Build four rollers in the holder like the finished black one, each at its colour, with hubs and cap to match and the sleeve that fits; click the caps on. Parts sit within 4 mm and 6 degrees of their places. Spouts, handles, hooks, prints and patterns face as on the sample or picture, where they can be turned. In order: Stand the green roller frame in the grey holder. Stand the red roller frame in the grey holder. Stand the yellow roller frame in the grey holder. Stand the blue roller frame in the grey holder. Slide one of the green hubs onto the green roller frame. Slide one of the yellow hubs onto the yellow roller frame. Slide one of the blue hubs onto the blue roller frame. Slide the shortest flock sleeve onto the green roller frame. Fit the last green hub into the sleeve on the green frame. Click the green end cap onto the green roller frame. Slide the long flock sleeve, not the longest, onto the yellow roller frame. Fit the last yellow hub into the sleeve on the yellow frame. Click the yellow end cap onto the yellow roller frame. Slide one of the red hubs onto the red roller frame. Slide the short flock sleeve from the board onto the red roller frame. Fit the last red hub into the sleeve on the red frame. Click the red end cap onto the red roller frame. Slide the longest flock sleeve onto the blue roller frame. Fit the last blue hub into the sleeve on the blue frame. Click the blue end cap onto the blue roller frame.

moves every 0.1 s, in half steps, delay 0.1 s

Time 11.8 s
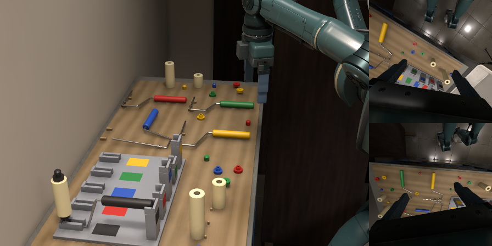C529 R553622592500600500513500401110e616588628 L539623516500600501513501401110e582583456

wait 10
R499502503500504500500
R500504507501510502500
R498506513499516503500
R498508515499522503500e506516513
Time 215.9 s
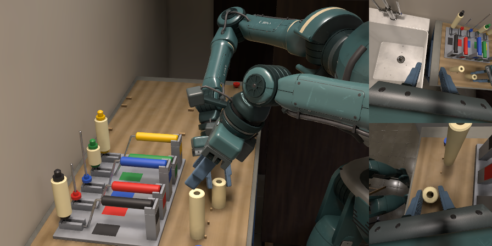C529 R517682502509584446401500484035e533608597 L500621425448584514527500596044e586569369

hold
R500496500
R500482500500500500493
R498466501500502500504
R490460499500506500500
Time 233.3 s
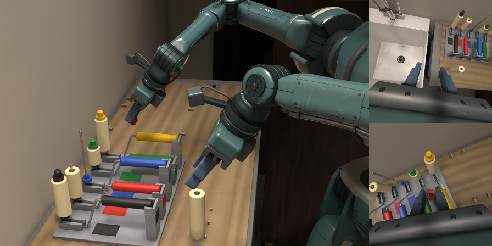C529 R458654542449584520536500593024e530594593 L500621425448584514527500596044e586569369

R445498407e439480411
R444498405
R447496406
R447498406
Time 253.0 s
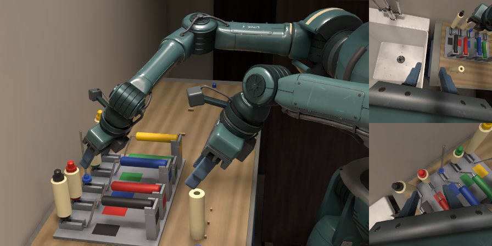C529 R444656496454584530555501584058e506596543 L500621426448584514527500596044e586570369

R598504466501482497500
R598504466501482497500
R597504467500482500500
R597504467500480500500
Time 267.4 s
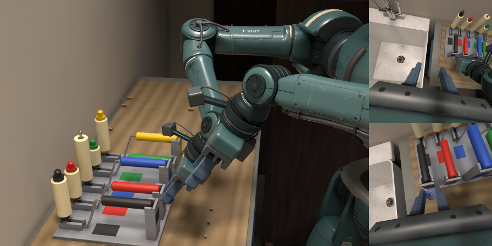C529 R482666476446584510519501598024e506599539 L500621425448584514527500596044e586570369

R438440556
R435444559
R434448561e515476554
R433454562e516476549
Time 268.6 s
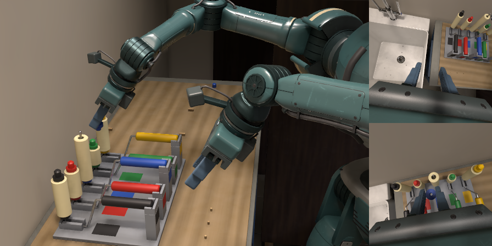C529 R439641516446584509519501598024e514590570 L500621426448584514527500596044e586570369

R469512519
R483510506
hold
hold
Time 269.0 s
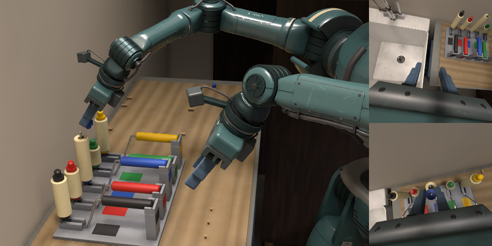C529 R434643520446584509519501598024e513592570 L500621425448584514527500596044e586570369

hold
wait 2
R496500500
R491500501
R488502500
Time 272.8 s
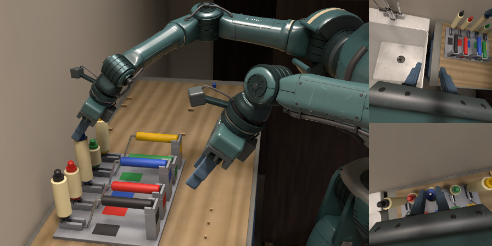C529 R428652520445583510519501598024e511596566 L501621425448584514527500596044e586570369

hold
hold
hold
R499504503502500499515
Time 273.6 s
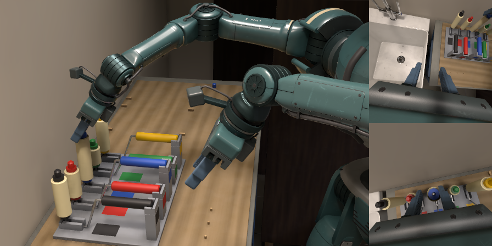C529 R428653520446584510519500598039e511596566 L501621425448584514527500596044e586570369

R500472500
R501460502
R503460505
R511474522
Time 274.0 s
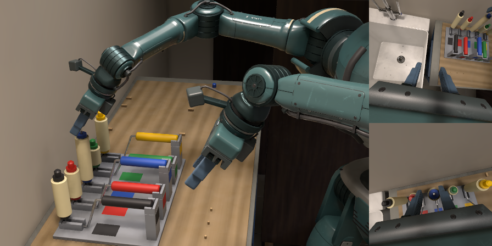C529 R428647521446584510518500598039e512594566 L500621425448584514527500596044e586570369

R522494543500502500500
R535512565500504500500
R545518581500506500500
R550520589500506500500
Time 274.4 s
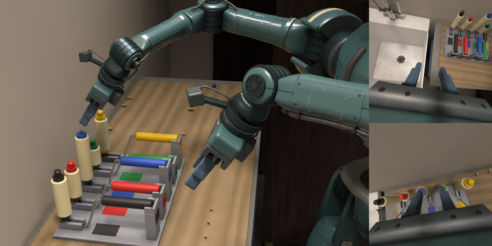C529 R434646531446583511520500598039e516593575 L500621425448584515527500596044e586570369

R551520591499506498500
R551520591499506498500
R552520593500506500500
R551522591
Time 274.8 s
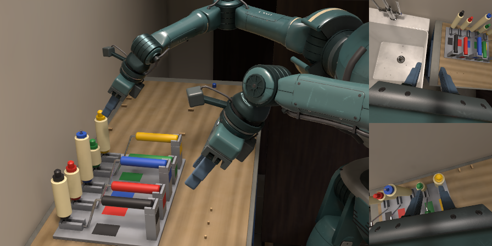C529 R445651551447584513525501597039e528597592 L500621425448584515527500596044e586570369

R551522591502506499500
R549520592502506499500
R550520594500506500500
R552520593500506500500
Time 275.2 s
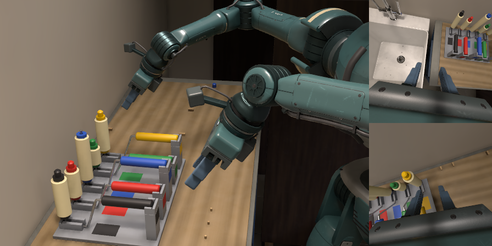C529 R456655570447584515528500596039e544601604 L500621425448584515527500596044e586570369

R552522593499506498500
R551520591500506500500e581522525
R551520591502506499500e579522522
R551520591502504499500e578524516
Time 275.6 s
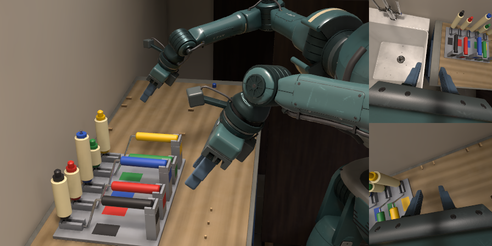C529 R468660590448584517533501595039e562605612 L500621425448584515527500596044e586570369

R552522593500506500500e575518511
R552522593500506500500
R551520591500506500500
R551520591500506500500
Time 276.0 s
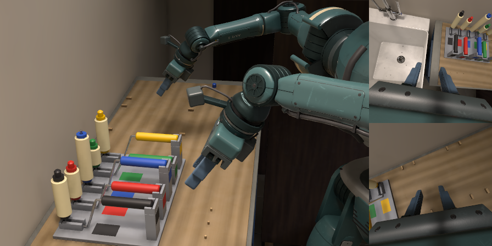C529 R479665610449584519536501593039e578609615 L500621425448584514527500596044e586569369

R551520591502506499500e557512498
R552520593502506499500
R551520591500506500500
R552520593500506500500
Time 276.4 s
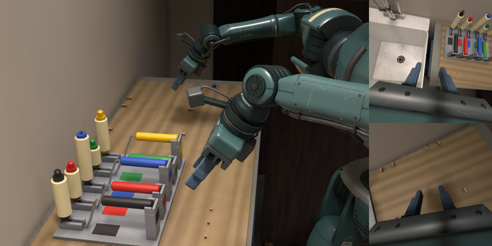C529 R491669629450584522540500592039e591611614 L500621425448584514527500596044e586570369

R551520591e532506495
R551520591500504500500e525514494
R551522591500506500500e522512494
R552522593502506499500e510514496
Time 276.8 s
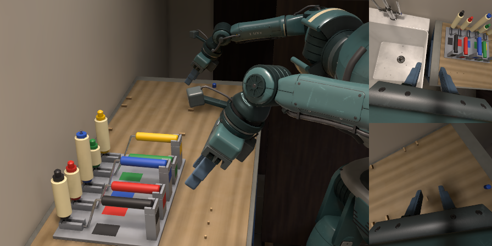C529 R502674649451584523543501590039e598613613 L500621425448584514527500596044e586570369

R552520593502506499500e505514497
R553520590500506500500e499516498
R554520591500506500500e493522497
R552520593502506499500
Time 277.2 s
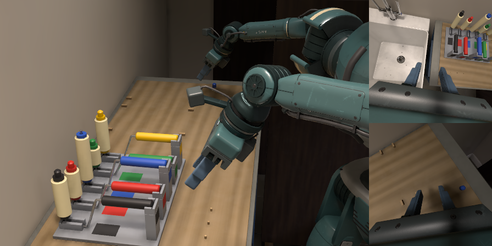C529 R514678669452584525547501588039e600616612 L500621425448584514527500596044e586570369

R550520589502506499500
R541516575
R532512556500504500500
R521506534
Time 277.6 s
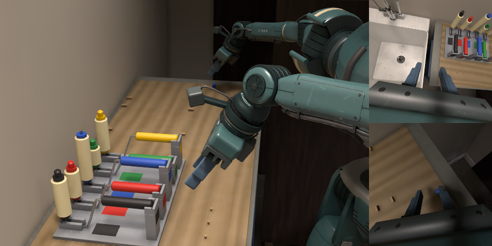C529 R523682686453584527550501587039e594620612 L500621425448584514527500596044e586570369

R509502515
hold
hold
hold
R496516500
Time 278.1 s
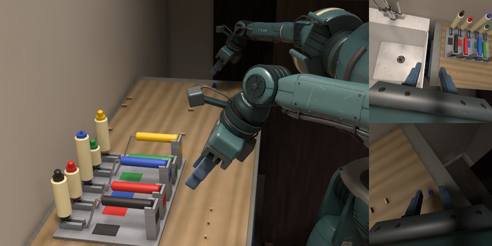C529 R525683689453584527551501586039e591621613 L500621425448584514527500596044e586570369

R490534499
R487544498
R491546501
R496540500
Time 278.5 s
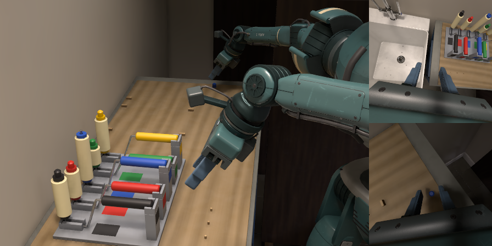C529 R523689689453584527551501586039e588624612 L500621425448584514527500596044e586570369

R497530499
R500516500
hold
hold
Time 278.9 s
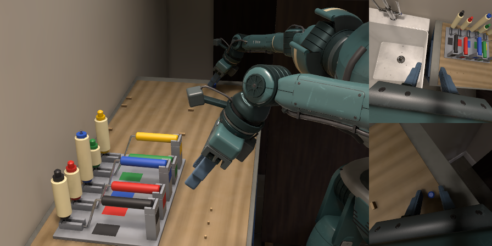C529 R523696689453584527551501586039e584627611 L500621425448584514527500596044e586570369

R500500500500500500461
R500500500
hold
hold
hold
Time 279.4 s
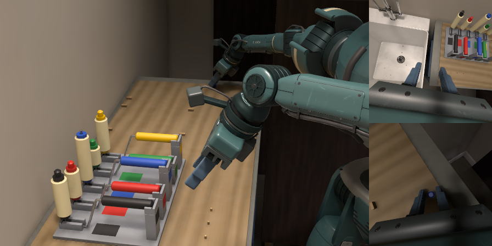C529 R523696689453584527551501586021e583627611 L500621425448584514527500596044e586570369

hold
R500496500
R500482500
R499470498
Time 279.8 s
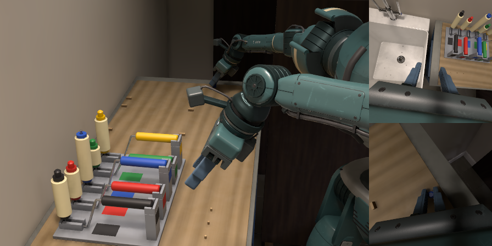C529 R523695689453584527551501586015e584627611 L500621425448584514527500596044e586570369

R494468487e528488504
R487472475
R474474450
R464478426
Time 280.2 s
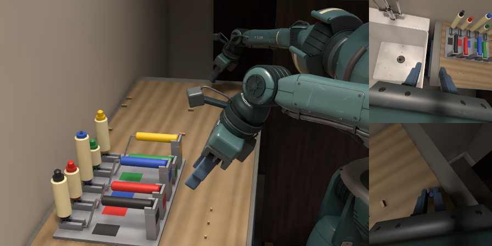C529 R521689686453584527551500586015e589624612 L501621425448584514527500596044e586570369

R455478411
R452476405e527468502
R450476404e517474501
R452476403498500501500e510476501
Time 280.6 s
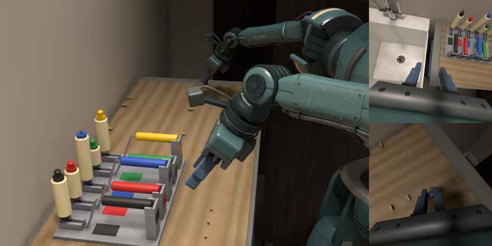C529 R512684669453584528551500586015e597617613 L501621425448584514527500596044e586570369

R450474404e501482502
R452476405
R452476405
R453476404
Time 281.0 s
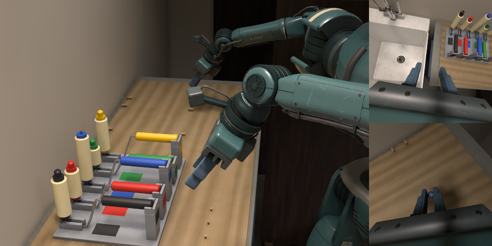C529 R502678648453584528551500586015e598613613 L500621425448584514527500596044e586570369

R453476404e470500504
R453476407
R453474407
R452474405
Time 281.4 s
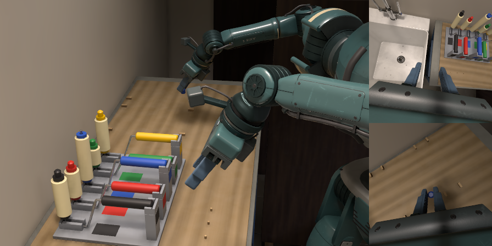C529 R492673628453584528551500586015e591612614 L501621425448584514527500596044e586570369

R452474405
R452476405
R453476404
R453476404
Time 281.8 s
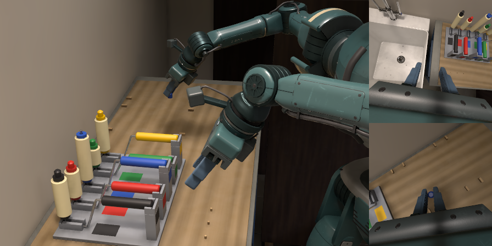C529 R481667608453584528551500586015e577609615 L500621425448584514527500596044e586570369

R453476404
R454476406
R452474405
R452474405
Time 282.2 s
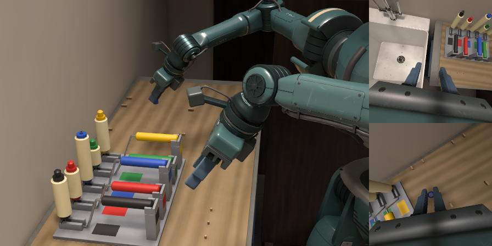C529 R471661587453584528551500586015e559605611 L500621425448584514527500596044e586570369

R454476406e415474456
R454476406e417468448
R452476405
R452474405
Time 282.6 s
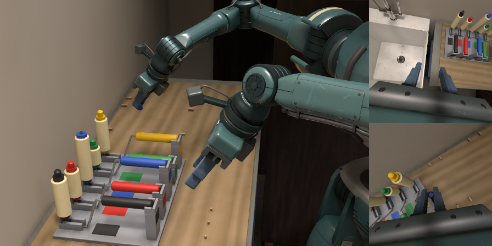C529 R461656567453584528551500586015e540599602 L500621425448584514527500596044e586569369

R454476406
R454476406
R454474406
R453474404
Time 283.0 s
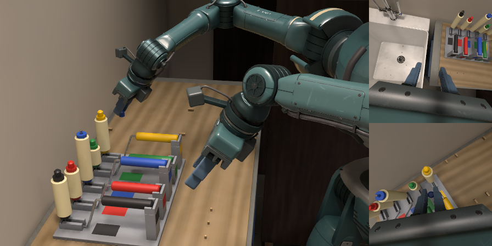C529 R450650547453584528551500586015e524594587 L500621425448584514527500596044e586570369

R453476404e450480411
R454476409
R459478422
R467486438
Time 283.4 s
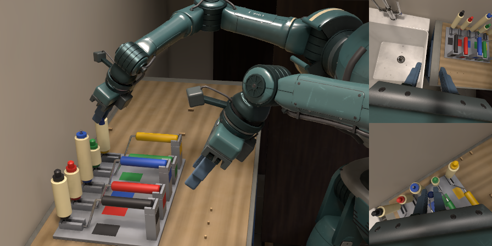C529 R440645526453584528551500586015e513590568 L500621425448584514527500596044e586570369

R472500466
R478512490
R487512501
hold
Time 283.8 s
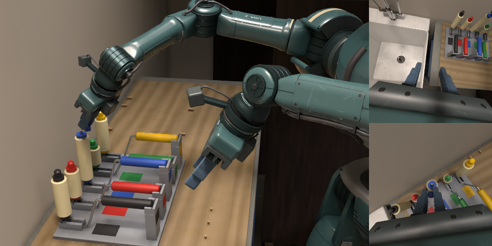C529 R433644518453584528551500586015e509591558 L500621425448584514527500596044e586570369

hold
hold
R498500504
R494500506
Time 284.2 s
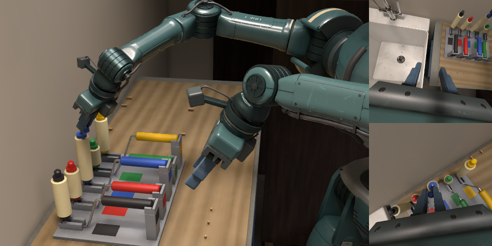C529 R433645518453584528551500586015e509591557 L501621425448584514527500596044e586570369

R493500507
R493500507
R494500509
R494500509
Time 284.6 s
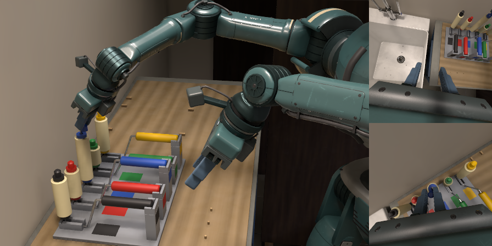C529 R431645520453584528551500586015e509591557 L500621425448584514527500596044e586570369

R493500507
R493500507
R493500507
R494500509
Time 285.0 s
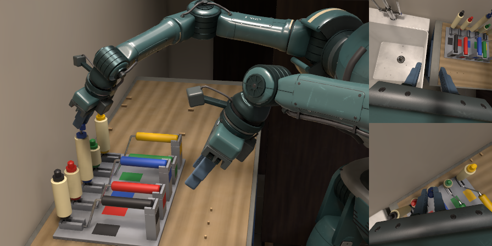C529 R430645521453584528551500586015e509592558 L500621425448584514527500596044e586570369

R494502506
R496506505
R497508502
R498510504
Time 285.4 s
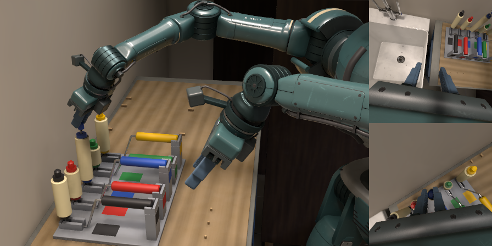C529 R429645523453584528551500586015e509592558 L500621425448584514527500596044e586570369

R500510500
R501510497
R499510494
R497508495
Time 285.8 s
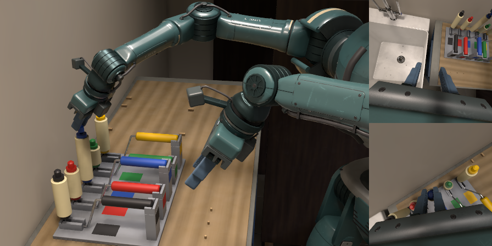C529 R428647523453584528551500586015e509593558 L501621425448584514527500596044e586570369

R499508494
R500510496
R499512498
R500518500
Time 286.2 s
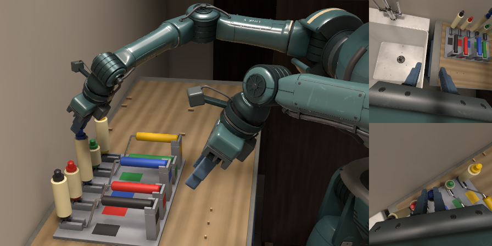C529 R428648521453583528551500586015e508594556 L501621425448584514527500596044e586570369

R501522502
R501526502
R499530503
R499532503
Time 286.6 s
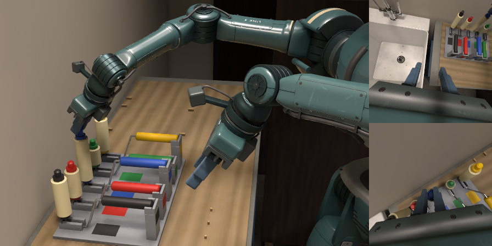C529 R428649521452583528551501586015e508594556 L501621425447584514527500596044e586570369

R500534504
hold
hold
hold
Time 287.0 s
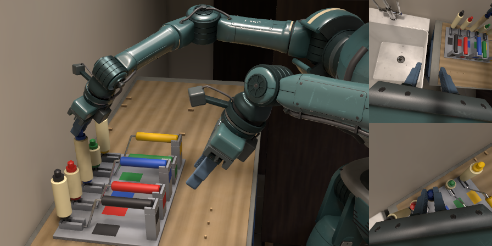C529 R428650521451583528551501586015e508595556 L501621425447584514527500596044e586570369

hold
R499512503
R500502504
R499500503
R501500502499500498515
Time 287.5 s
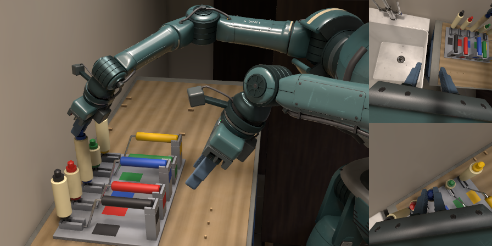C529 R428650521452583528551500586015e508595556 L501621425448584514527500596044e586570369

hold
hold
hold
R500496500
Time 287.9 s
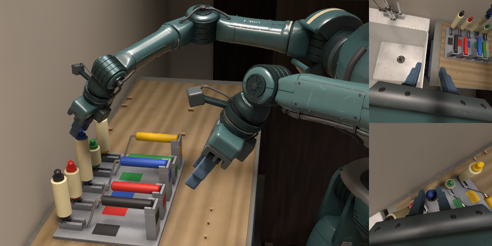C529 R428650522453584528551500586030e508595557 L500621425448584514527500596044e586570369

R500482500
R500466500
R511464498
R527468495
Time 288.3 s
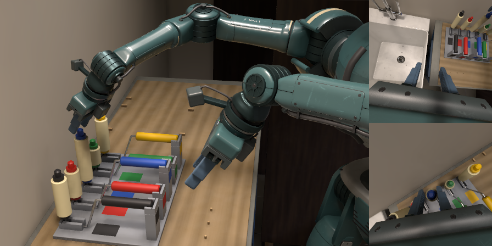C529 R428646521453584527551501586030e509593557 L500621425448584514527500596044e586570369

R553470491e512472528
R576472486
R589472485
R588474486
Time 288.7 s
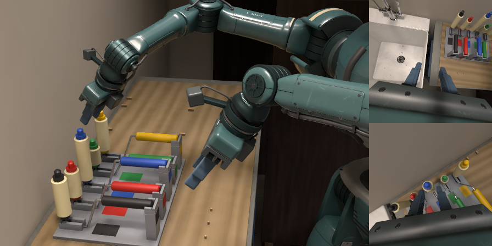C529 R439640519453584527551501586030e511588563 L500621425448584514527500596044e586570369

R571480489
R549486491
R525494494
hold
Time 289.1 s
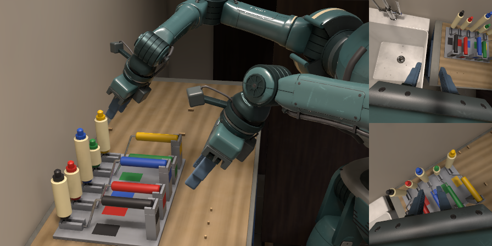C529 R454635517453584527551501586030e514585568 L501621425448584514527500596044e586570369

hold
hold
hold
hold
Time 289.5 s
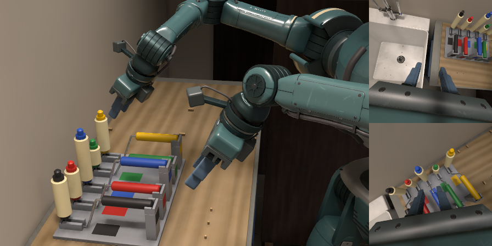C529 R455635516453584528551500586030e514585568 L500621425448584514527500596044e586570369

hold
hold
hold
hold
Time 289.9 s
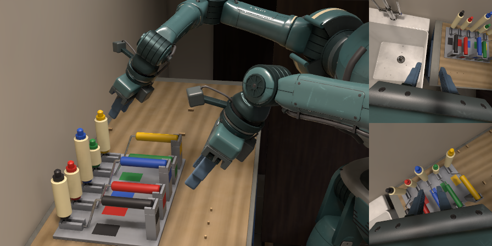C529 R455635516453584528551500586030e514585568 L500621425448584514527500596044e586570369

hold
hold
hold
hold
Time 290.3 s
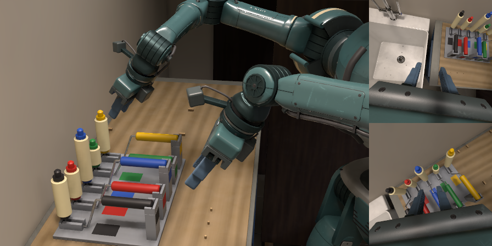C529 R455635516453584528551500586030e514585568 L500621425448584514527500596044e586570369

done
